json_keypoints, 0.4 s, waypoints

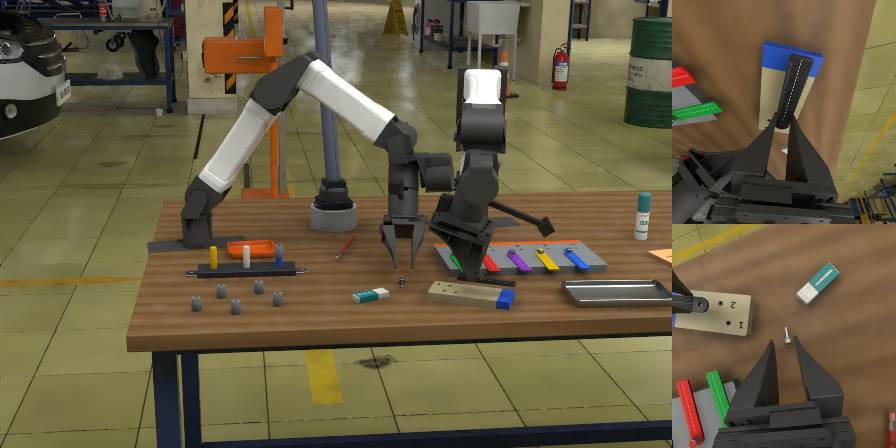R 378 32 41, 51 -15 -85, -29 -96 0, 27. L 484 120 50, -13 -22 -97, 83 -56 1, 19. Camera 1838 -480 574, -93 24 -29, 25 97 1
{"right": {"points": [316.4, 50.0, 142.7, 384.2, 53.8, 41.1, 370.8, 9.3, 41.1]}, "left": {"points": [500.1, 146.2, 166.1, 500.1, 109.4, 50.2, 468.0, 131.1, 49.8]}}

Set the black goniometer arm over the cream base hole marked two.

{"right": {"points": [316.3, 49.7, 142.5, 384.2, 53.6, 40.9, 370.7, 9.1, 40.9]}, "left": {"points": [501.1, 133.6, 160.4, 498.7, 99.7, 44.4, 473.7, 113.9, 44.3]}}
